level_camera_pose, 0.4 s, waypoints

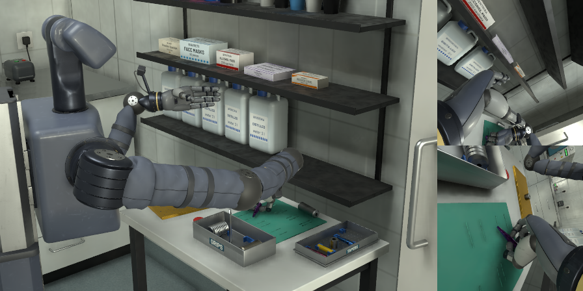R 100 787 1673, 12 93 35, -96 1 29, 2, tips 18 34 105, 18 59 107, 6 43 71, -10 40 64, -21 39 57. L -53 481 1852, 78 -9 -62, -62 0 -79, 96, tips 15 12 123, 21 -106 124, 4 -106 125, -13 -107 122, -28 -104 102. Camera 1589, -1 33 94, 100 2 0
R525697668512593535404501529002t500500500i500500500m500500500r500500500l500500500 L487620713578491438438500421096t500500500i500500500m500500500r500500500l500500500

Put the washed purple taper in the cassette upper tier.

R527690667514592536407500537000t500501500i500497500m500500495r500500495l501501497
